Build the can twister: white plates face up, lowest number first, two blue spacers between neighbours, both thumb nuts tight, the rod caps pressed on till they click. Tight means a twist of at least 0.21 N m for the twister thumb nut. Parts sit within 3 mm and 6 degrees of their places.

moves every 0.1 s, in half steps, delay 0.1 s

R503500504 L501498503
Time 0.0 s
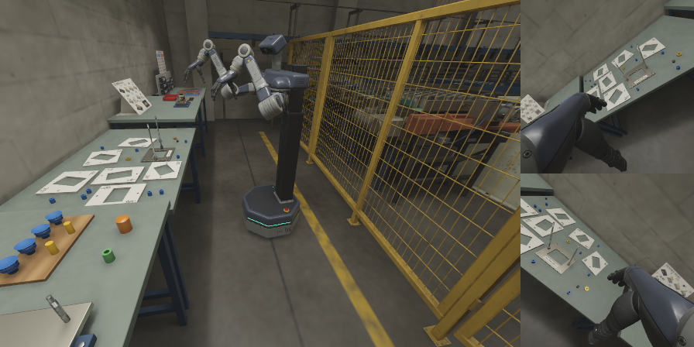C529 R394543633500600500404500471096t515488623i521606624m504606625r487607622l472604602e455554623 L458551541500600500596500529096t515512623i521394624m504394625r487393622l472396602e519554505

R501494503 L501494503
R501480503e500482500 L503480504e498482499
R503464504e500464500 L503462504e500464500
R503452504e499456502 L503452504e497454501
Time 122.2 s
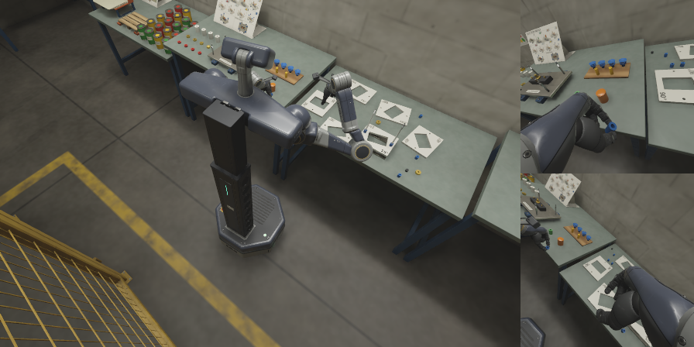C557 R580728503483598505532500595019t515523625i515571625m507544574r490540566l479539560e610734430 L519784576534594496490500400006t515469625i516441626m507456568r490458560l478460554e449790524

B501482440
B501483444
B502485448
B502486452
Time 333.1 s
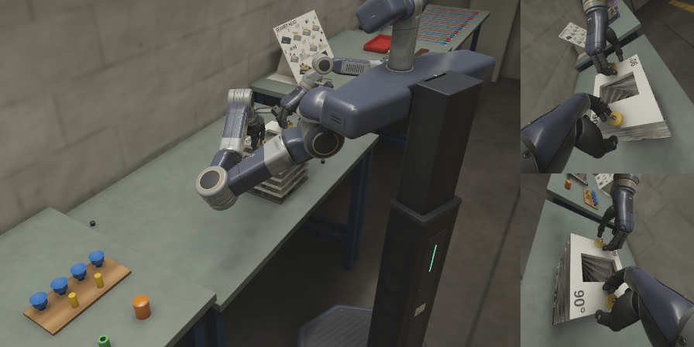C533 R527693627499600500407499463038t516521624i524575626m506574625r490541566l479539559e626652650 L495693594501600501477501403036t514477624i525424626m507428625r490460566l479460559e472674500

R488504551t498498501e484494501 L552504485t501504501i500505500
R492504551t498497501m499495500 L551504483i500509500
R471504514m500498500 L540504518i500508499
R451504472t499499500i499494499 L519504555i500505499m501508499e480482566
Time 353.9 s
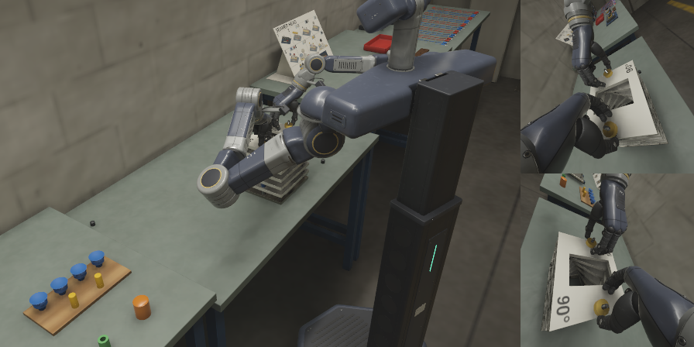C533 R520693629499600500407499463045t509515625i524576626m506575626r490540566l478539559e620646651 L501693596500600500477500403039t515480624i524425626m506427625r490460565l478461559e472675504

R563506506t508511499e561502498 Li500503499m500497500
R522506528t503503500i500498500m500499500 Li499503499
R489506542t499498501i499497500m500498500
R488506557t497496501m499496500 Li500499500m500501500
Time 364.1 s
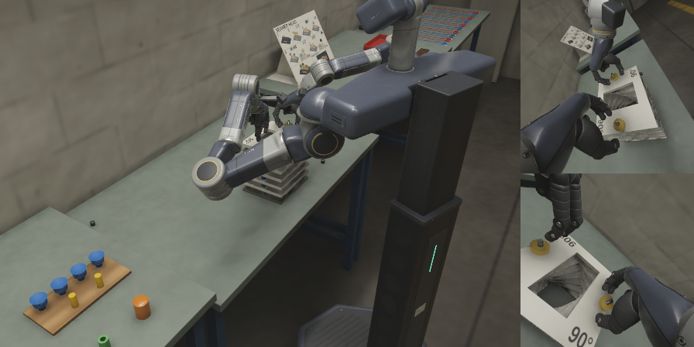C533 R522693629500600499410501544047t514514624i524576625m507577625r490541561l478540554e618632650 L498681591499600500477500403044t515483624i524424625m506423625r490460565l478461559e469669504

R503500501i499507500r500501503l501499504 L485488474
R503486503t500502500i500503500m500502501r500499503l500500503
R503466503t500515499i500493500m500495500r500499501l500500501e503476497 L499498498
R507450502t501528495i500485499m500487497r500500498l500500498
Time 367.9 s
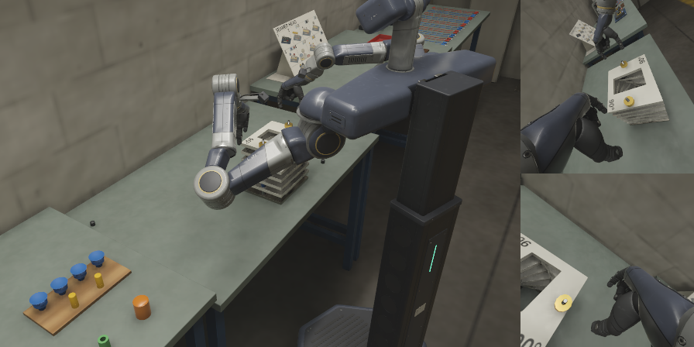C533 R525687651497600495417500556046t515504625i515587626m506543574r490540566l479539560e627632650 L482677581500600500483500401045t515494625i515412626m507456575r490460565l478461559e471669492

R481556601491532511500t500510500i500488500e480544503 L416486463500488500500t500490500i500511500e505490477
R481556601493532511500t500509500i500489500e473546501 L433490470500490500500t500491500i500511500e503492484
R481556601493534511500t500509500i500494500e464546500 L450492477501492502500t500493500i500506500e501492491
R484552596495532510500t500504499i500493498e459544497 L467494484t500498500i500504500
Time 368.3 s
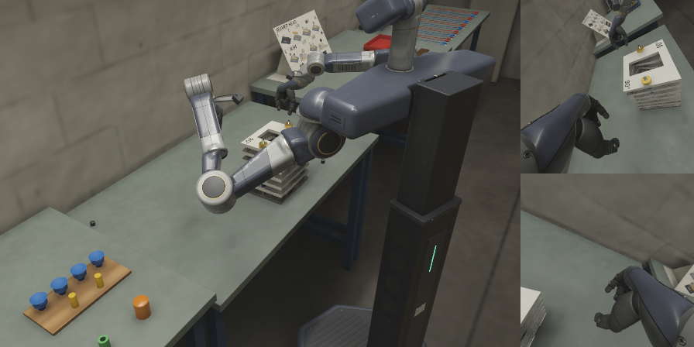C533 R520699673489599489433500575025t515518625i515572626m506543574r490540566l479539560e623642651 L463675573501600500492500400024t515480625i515426626m507456575r490460565l478461559e473667486

R486546583497528510500t500500499i500499500e458540495 Li500503499
R487536568497524510500t500503499i500495499e460532494 L499498498t501494498i501509498m500500498r500500499l501500499
R492526551498518507500t501515497i502485497m500500497r500500498l500500498e465524495 Lt500498500i500502500m499500500r500500501l501500500
R494516534499512504500t500500501i500501500m500501500r499500500l501500500e475512496 Lt501494499i501505499m500500499r500500499l500500499
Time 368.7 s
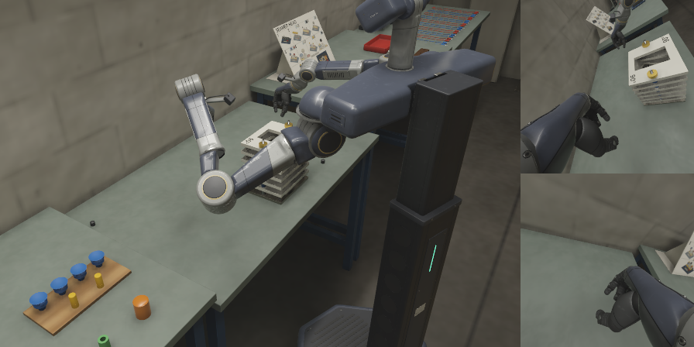C533 R516710692480597488451500587019t515522624i515568625m506543574r490540566l479539560e615650650 L458675572500600500494500400017t515476624i515433625m507456574r490460565l479461559e473666485

R499506515t500498501m500500501l500500501 Lt500501501i500496501m500500501r500500501l500500501
Rr500500501l500500501
Li499496501
Lt500501500
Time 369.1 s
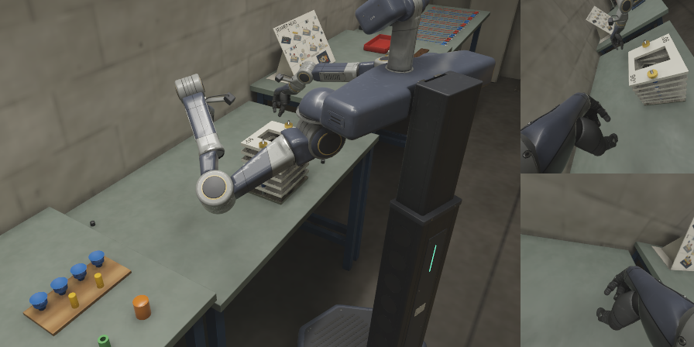C533 R515712697478597489455500589015t515525624i516568625m506544574r490540566l479539560e612651649 L458674572500600500493500400014t515474624i516433625m506456574r490460566l479461559e473667485

B500500501
B502500507
B506501516
B510501525
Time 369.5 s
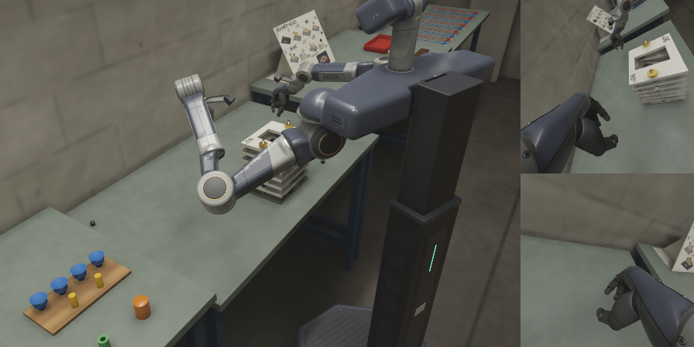C533 R513712696477597489454500589016t515525624i515569625m506543574r490540566l478539560e611651650 L457674570500600500495500400017t515475624i515431626m506456574r490460566l479461560e473667485

B513502534
B515502543
L501500497 B518503550
B520504557
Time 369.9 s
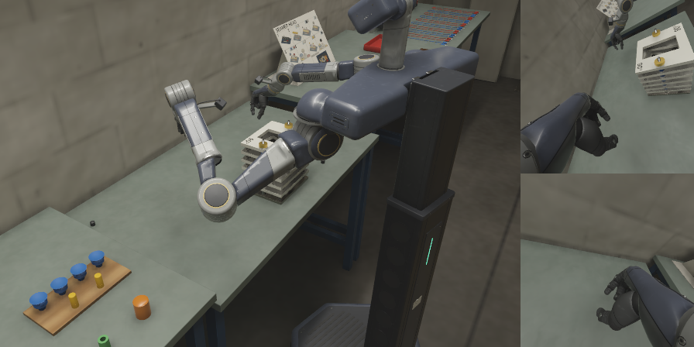C533 R493712691479597486446500584016t515525624i515569625m506543574r490540566l478539560e594651655 L450675561500600500504500400017t515475624i515431626m506456574r490460566l479461560e474666477

B523504563
B525504568
B526505573
B527505576
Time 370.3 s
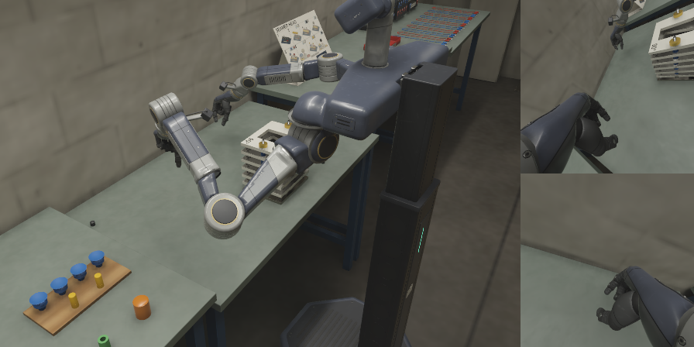C533 R451712673482597482429500570016t515525624i515569625m506543574r490540566l478539560e563651660 L438675537500600500526500403017t515475624i515431626m506456574r490460566l479461560e479667462

B528505578
B528506580
B528506580
B528505578
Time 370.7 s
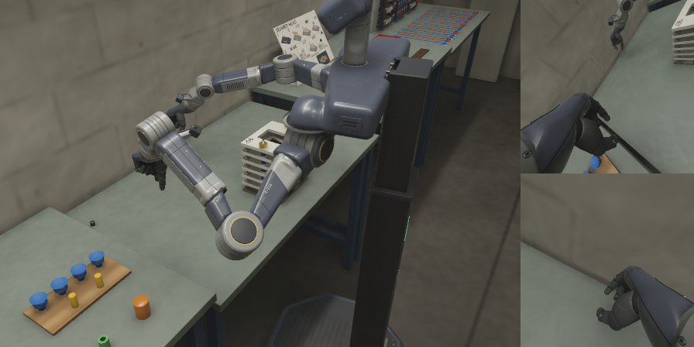C533 R411712643487597478414500551016t515525624i515569625m506543574r490540566l478539560e523651657 L431675507500600500549500413017t515475624i515431626m506456574r490460566l479461560e489667444

B527505576
B526505573
B524504568
B523504563
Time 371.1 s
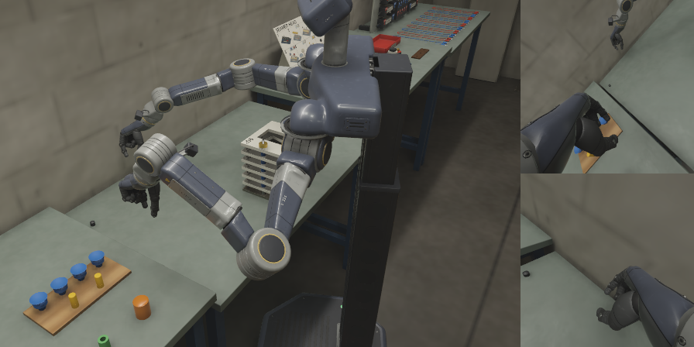C533 R380712606493597476405500530016t515525624i515569625m506543574r490540566l478539560e485651645 L431675478500600500568500426017t515475624i515431626m506456574r490460566l479461560e502667430

B521504557
B518503550
B514502542
B512502533
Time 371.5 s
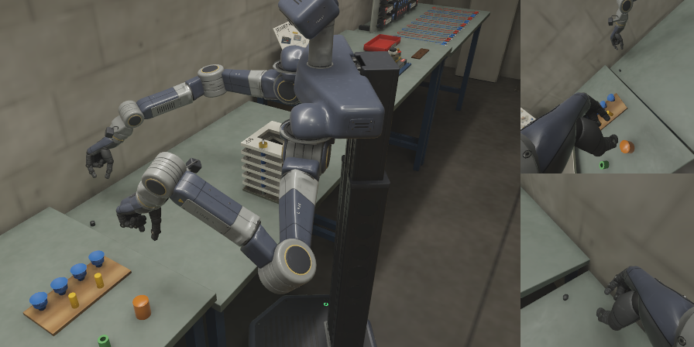C533 R363712575497597475401500513016t515525624i515569625m506543574r490540566l478539560e459651630 L435675457500600500579500439017t515475624i515431626m506456574r490460566l479461560e514667422

B509501525
B506501516
B502500507
hold
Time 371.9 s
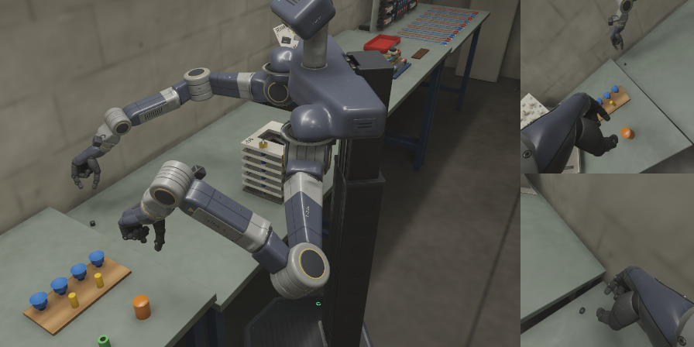C533 R359712562498597475400500507016t515525624i515569625m506543574r490540566l478539560e448651622 L438675450500600500583500444017t515475624i515431626m506456574r490460566l479461560e520667419

hold
hold
hold
hold
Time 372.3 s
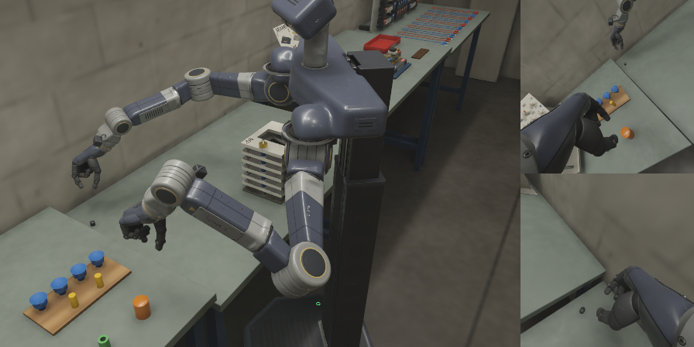C533 R359712562498597475400500507016t515525624i515569625m506543574r490540566l478539560e448651622 L438674450500600500583500444017t515475624i515431626m506456574r490460566l479461560e520667419

hold
hold
hold
R503518497
R501542491
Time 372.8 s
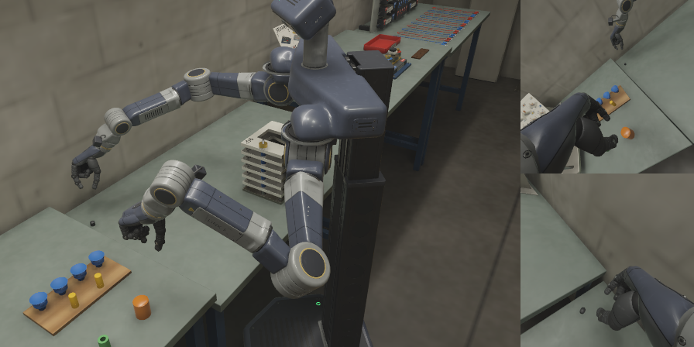C533 R359712562498597475400500507016t515525624i515569625m506543574r490540566l478539560e448651622 L438675450500600500583500444017t515475624i515431626m506456574r490460566l479461560e520667419

R501562485498498501500
R501570485
R503560490e498530475
R503542497e498518482
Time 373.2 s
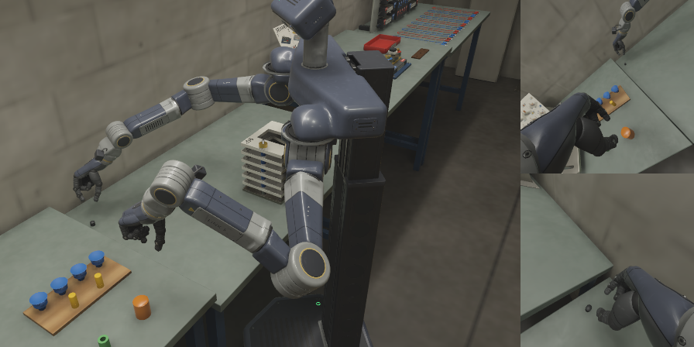C533 R359725559499597474400500506016t515525624i515569625m506543574r490540566l478539560e448659618 L438675450500600500583500444017t515475624i515431626m506456574r490460566l479461560e520667419

R503522501
R503510501
hold
hold
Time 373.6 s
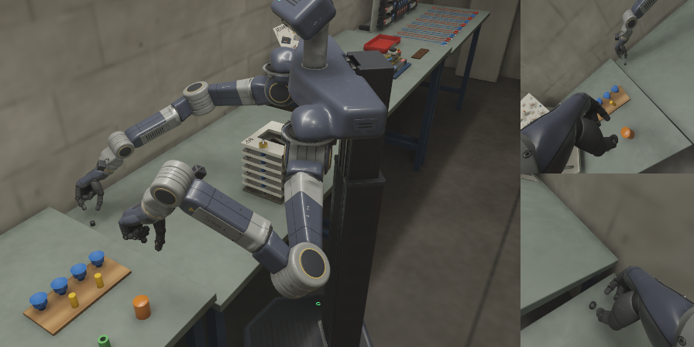C533 R359731559498597474400500506016t515525624i515569625m506543574r490540566l478539560e448661616 L438675450500600500583500444017t515475624i515431626m506456574r490460566l479461560e520667419

hold
hold
hold
R503498503
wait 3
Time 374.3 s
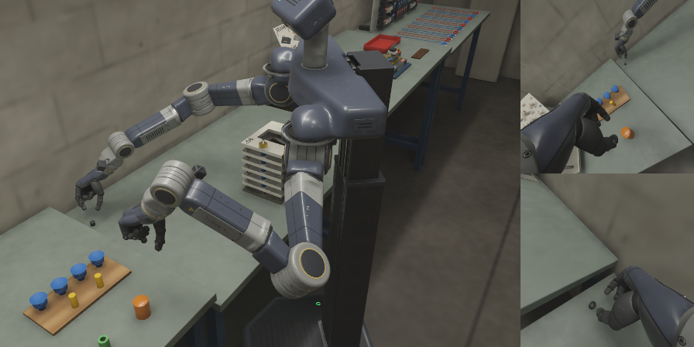C533 R359731559498597474400500506016t515525624i515569625m506543574r490540566l478539560e448661616 L438675450500600500583500444017t515475624i515431626m506456574r490460566l479461560e520667419

R501514497500498500500
R502530493
R503538490
R501538491
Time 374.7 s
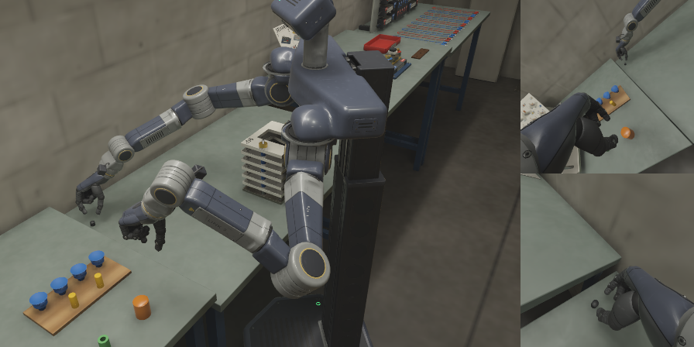C533 R358736558499597474400500505016t515525624i515569625m506543574r490540566l478539560e448663614 L438675450500600500583500444017t515475624i515431626m506456574r490460566l479461560e520667419

R502534493500500500500
R503526495
R503514497
R504506499
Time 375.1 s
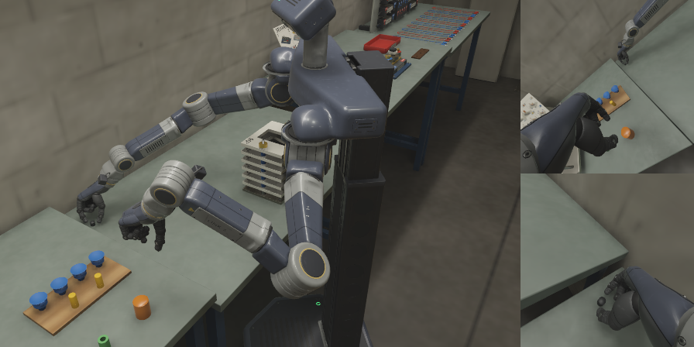C533 R358742556499597474400500505016t515525624i515569625m506543574r490540566l478539560e448668609 L438675450500600500583500444017t515475624i515431626m506456574r490460566l479461560e520667419

hold
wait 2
Rt500505500i500496500
R502498499
Ri500496500
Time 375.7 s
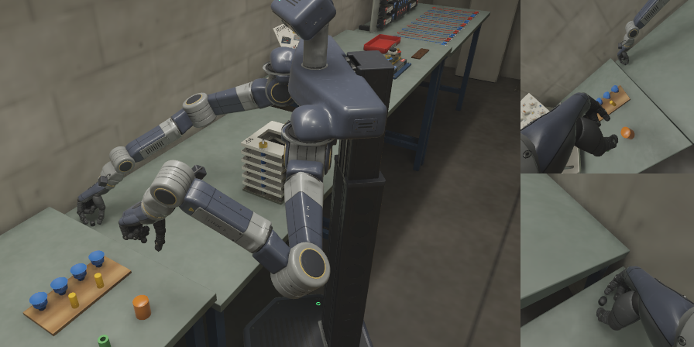C533 R358743556499597474400500505015t515526624i516568625m506543574r490540566l478539560e448668608 L438675450500600500583500444017t515475624i515431626m506456574r490460566l479461560e520667419

Rt500504500i500496500
Ri500496500
Rt500503500i500496500
Rt500503500i500496500
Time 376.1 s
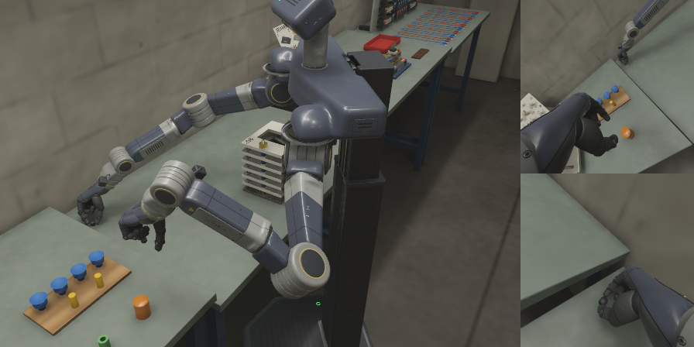C533 R358743555499597474400500505006t515531624i516563625m506543574r490540566l478539560e448668608 L438675450500600500583500444017t515475624i515431626m506456574r490460566l479461560e520667419

Rt499504500i500495500
Rt500501499i500498499
Rt501505498i501494498m500500498r500500498l500500498
Rt501509497i501491497m500500497r500500497l501500497
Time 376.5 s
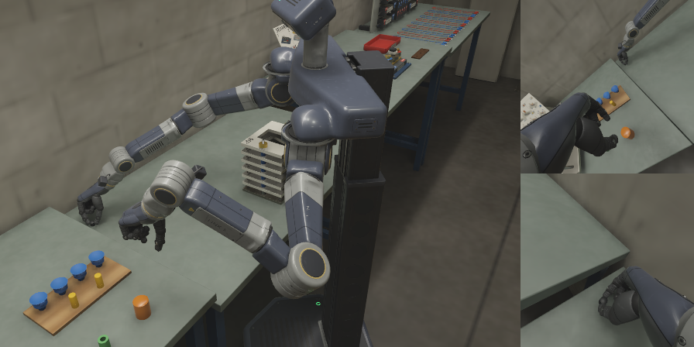C533 R358743555499597474400500505004t515533625i515561626m506543574r490540566l478539560e448668608 L438675450500600500583500444017t515475624i515431626m506456574r490460566l479461560e520667419

Rm500500497r500500497
Rt501510497m500500497r500500497l501501497
Rm500500497r500500497
Rm500500497r500500497l500500498
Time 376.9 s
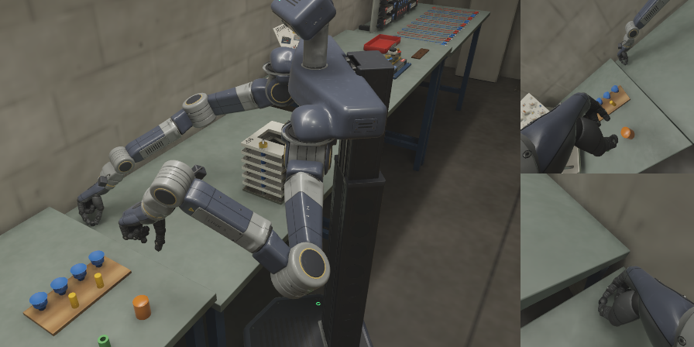C533 R358743555499597474400500505003t515533624i516559625m506544571r490540562l479540556e448668608 L438675450500600500583500444017t515475624i515431626m506456574r490460566l479461560e520667419

Rt500509498i501491497m500500497r500500497l500500498
hold
Rm500500497r500501497l500501498
hold
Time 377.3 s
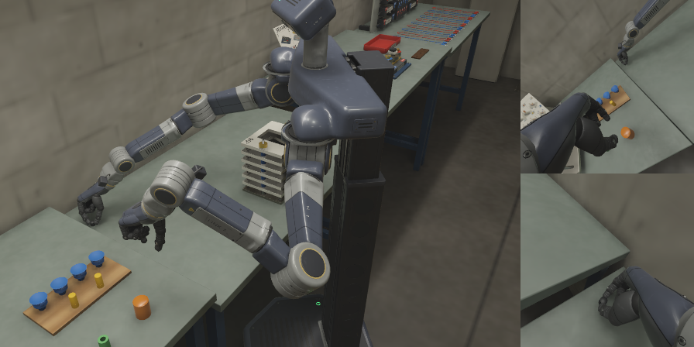C533 R358743555499597474400500505003t515533624i516560625m506544568r490540559l479540553e448668608 L438675450500600500583500444017t515475624i515431626m506456574r490460566l479461560e520667419

Rt501509497m500500497l500501498
Rm500500497r499501499
hold
hold
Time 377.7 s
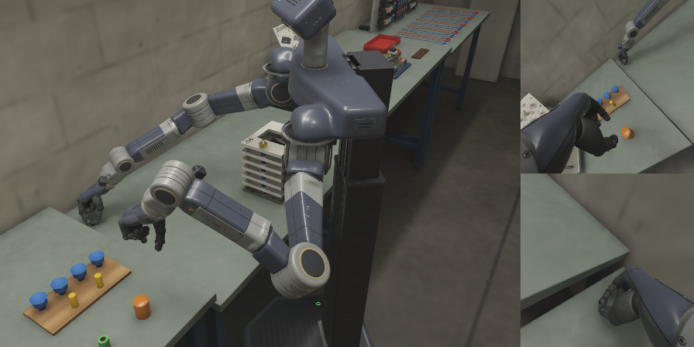C533 R358743555499597474400500505003t515534624i516560625m506544564r490541557l478541551e448668608 L438675450500600500583500444017t515475624i515431626m506456574r490460566l479461560e520667419

Rm500501499r500502499l500501500
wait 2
R503486501 L503498514500498500500
R503468503 L505498532502496499500
R507450508e495470523 L507498557504494499500
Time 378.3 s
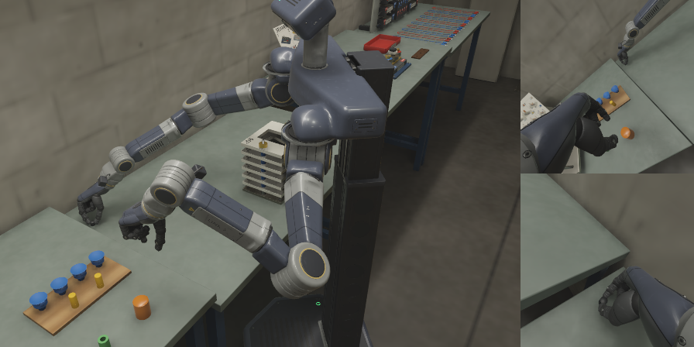C533 R358743555499597474400500505003t515534624i516560625m506545562r490543556l478542551e448668609 L438675450500600500583500444017t515475624i515431626m506456574r490460566l479461560e520667419

R512442511e496464531 L507498578505490496500
R525438525e505466553 L509496596507488496500
R546438542e518466578 L510496611508486497500
R562434557e531464593 L511496619508484497500
